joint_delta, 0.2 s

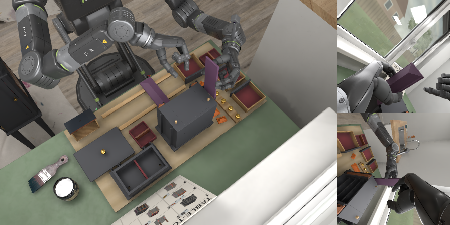R joints 91 23 -59 92 69 -68 -40, 587 7 1128, 71 0 -70, -1 100 -1, 14, tips 15 26 124, 15 67 126, 6 43 74, -10 40 66, -22 39 60. L joints 47 13 -5 77 88 -53 26, 642 98 1066, 1 -100 -1, -99 -1 -15, 51, tips 15 -13 124, 23 -79 125, 6 -79 125, -10 -41 58, -21 -39 54. Torso joints 255. Base. Camera 967 -325 1887, -34 26 -90, 59 81 1

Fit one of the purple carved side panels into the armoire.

R500500500500500500500499t500500500i500500500m500500500r500500500l500500500 L496499498508496503505485t501486498i500509499m500507499r500500500l501500500 B500500500
